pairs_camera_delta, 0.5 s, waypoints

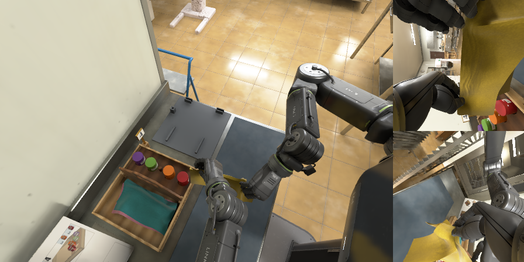R 157 174 598, -36 33 87, -48 74 -47, 0, tips 13 37 105, 18 46 107, 2 42 106, -11 38 103, -23 40 92. L 17 130 650, -57 14 81, -37 83 -41, 0, tips 13 -37 102, 17 -48 105, 4 -48 104, -10 -43 102, -24 -45 92. Base. Camera 857, -3 -52 -85

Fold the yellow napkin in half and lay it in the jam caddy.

R: position x=-2 y=-3 z=-4 rotation rx=+0.0 ry=+0.0 rz=+0.1 thumb thumb_x=+2 thumb_y=+21 thumb_z=-9 index index_x=-1 index_y=-15 index_z=-7 middle middle_x=+1 middle_y=-7 middle_z=-3 ring ring_x=+0 ring_y=+0 ring_z=+0 little little_x=+0 little_y=+0 little_z=+0 | L: position x=-3 y=-2 z=-4 rotation rx=+0.0 ry=-0.1 rz=+0.0 thumb thumb_x=+1 thumb_y=-11 thumb_z=-5 index index_x=+0 index_y=+10 index_z=-4 middle middle_x=-1 middle_y=+2 middle_z=-1 ring ring_x=+0 ring_y=-1 ring_z=+0 little little_x=+0 little_y=+0 little_z=+0 | base forward=+0 left=+0 turn_left=+0.0
